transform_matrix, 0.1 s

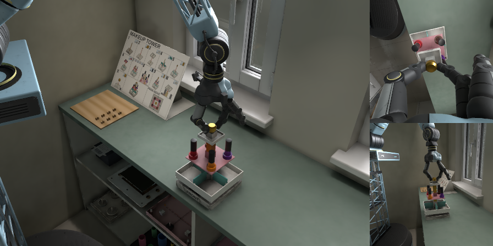R 650 -178 276, 3 1 -100, 99 11 3, 22, tips 0 -24 175, 30 107 171, 0 21 178, -30 99 175. Base. Camera 165 -1034 1009, 33 73 -59, 91 -41 0
matrix: -0.106 0.994 0.029 0.650 0.994 0.105 0.008 -0.178 0.005 0.030 -1.000 0.276; gripper: 0.022; thumb: 0.000 -0.024 0.175; index: 0.030 0.107 0.171; middle: 0.000 0.021 0.178; ring: -0.030 0.099 0.175
base: 0.000 0.000 0.000

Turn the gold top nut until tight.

matrix: 0.372 0.928 0.024 0.652 0.928 -0.372 -0.013 -0.178 -0.004 0.027 -1.000 0.277; gripper: 0.008; thumb: 0.000 -0.005 0.168; index: 0.030 0.106 0.171; middle: 0.000 -0.007 0.165
